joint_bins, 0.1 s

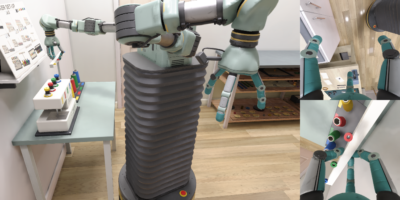R joints 75 59 -57 43 114 -125 46, 489 -630 261, -5 2 -100, 93 -37 -6, 15, tips 0 -24 145, 9 8 142, -9 8 142. L joints 106 24 65 110 24 127 85, 162 588 445, 0 0 -100, 0 -100 0, 142, tips 0 82 147, 71 -41 147, -71 -41 147. Torso joints 408. Base. Camera 577 925 698, -42 -78 -46, -89 46 3

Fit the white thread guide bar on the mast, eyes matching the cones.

128 127 128 126 127 129 126 1 128 129 128 127 127 128 129 127 128 128 128 128 128 128 128 128 255 128 128 128 128 128 128 128 128 128 128 128 128 128
